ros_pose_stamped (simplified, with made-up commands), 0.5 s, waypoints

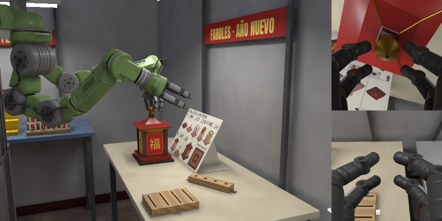R 547 -447 435, 87 0 -50, 0 -100 0, 18, tips 18 -17 147, 18 17 146, -18 17 146, -18 -17 147. L 673 278 294, 0 0 -100, -32 95 0, 41, tips 19 29 147, 18 -28 147, -18 -28 146, -18 28 147. Base. Camera 136 -1402 576, 34 93 -17, 94 -34 -2
right_pose: {position: {x: 0.5470, y: -0.4475, z: 0.4353}, orientation: {x: -0.866, y: -0.001, z: -0.500, w: 0.001}}
right_gripper: {position: 0.0175}
right_thumb: {thumb_x: 0.0184, thumb_y: -0.0167, thumb_z: 0.1466}
right_index: {index_x: 0.0184, index_y: 0.0168, index_z: 0.1463}
right_middle: {middle_x: -0.0184, middle_y: 0.0174, middle_z: 0.1464}
right_ring: {ring_x: -0.0184, ring_y: -0.0170, ring_z: 0.1466}
left_pose: {position: {x: 0.6731, y: 0.2776, z: 0.2942}, orientation: {x: 0.160, y: -0.987, z: 0.001, w: 0.003}}
left_gripper: {position: 0.0412}
left_thumb: {thumb_x: 0.0189, thumb_y: 0.0290, thumb_z: 0.1466}
left_index: {index_x: 0.0184, index_y: -0.0282, index_z: 0.1466}
left_middle: {middle_x: -0.0184, middle_y: -0.0284, middle_z: 0.1465}
left_ring: {ring_x: -0.0184, ring_y: 0.0282, ring_z: 0.1468}
base: {forward: 0.0000, left: 0.0000, turn_left: 0.000}

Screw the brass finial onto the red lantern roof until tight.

right_pose: {position: {x: 0.5471, y: -0.4475, z: 0.4353}, orientation: {x: -0.866, y: -0.001, z: -0.500, w: 0.000}}
right_gripper: {position: 0.0176}
right_thumb: {thumb_x: 0.0184, thumb_y: -0.0168, thumb_z: 0.1466}
right_index: {index_x: 0.0184, index_y: 0.0169, index_z: 0.1463}
right_middle: {middle_x: -0.0184, middle_y: 0.0169, middle_z: 0.1463}
right_ring: {ring_x: -0.0184, ring_y: -0.0167, ring_z: 0.1465}
left_pose: {position: {x: 0.6596, y: 0.2897, z: 0.2946}, orientation: {x: 0.647, y: -0.763, z: 0.000, w: 0.002}}
left_gripper: {position: 0.0413}
left_index: {index_x: 0.0184, index_y: -0.0284, index_z: 0.1466}
left_middle: {middle_x: -0.0184, middle_y: -0.0280, middle_z: 0.1464}
left_ring: {ring_x: -0.0184, ring_y: 0.0283, ring_z: 0.1468}
base: {forward: 0.0000, left: 0.0001, turn_left: 0.000}
